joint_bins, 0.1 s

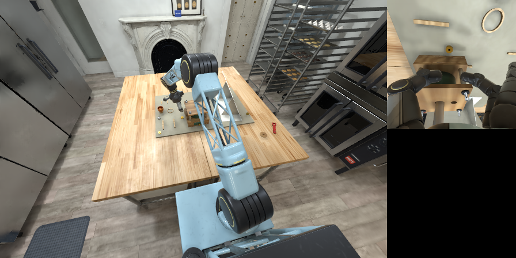R joints -8 52 8 74 -26 57 27, 873 102 1050, 5 -25 -97, 100 2 5, 38, tips 0 -32 158, 30 124 157, 0 30 160, -30 125 157. Torso joints 645. Base. Camera 15 186 1791, 62 -14 -77, -22 -98 0

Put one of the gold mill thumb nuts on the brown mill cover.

127 133 126 128 127 123 130 64 128 128 128 128 128 128 128 128 128 128 128 128 128 128 128 128
